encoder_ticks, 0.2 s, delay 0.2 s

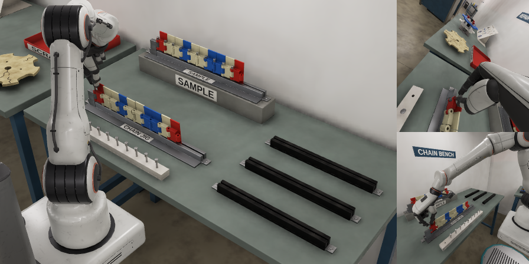R joints -39 23 97 27 37 -78, 515 479 119, 10 -2 -99, 19 98 -1, 0, tips 21 50 176, 23 77 178, 9 64 89, -15 61 79, -31 60 72. Torso joints 516. Base. Camera -471 -874 1097, 60 53 -60, 65 -76 -2
1599,2311,3154,2355,2474,1165,0,21,50,176,23,77,178,9,64,89,-15,61,79,-31,60,72,516,0,0,2048

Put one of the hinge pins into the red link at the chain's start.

1599,2311,3157,2358,2471,1164,2,22,48,176,23,78,179,9,64,88,-15,61,79,-31,59,72,516,0,0,2048
